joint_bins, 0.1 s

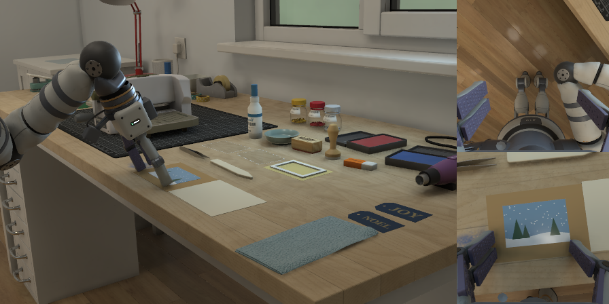R joints 90 -23 -127 134 115 -111 -38, 357 -411 13, 26 -27 -93, -79 -61 -5, 105. L joints 165 7 94 75 -47 -108 76, 343 -9 276, 0 0 -100, 0 -100 0, 120. Torso joints 313. Camera -611 -758 324, 94 20 -26, 20 -98 -4

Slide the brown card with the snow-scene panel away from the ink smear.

134 130 135 130 127 131 119 221 128 128 128 128 128 128 128 255 128
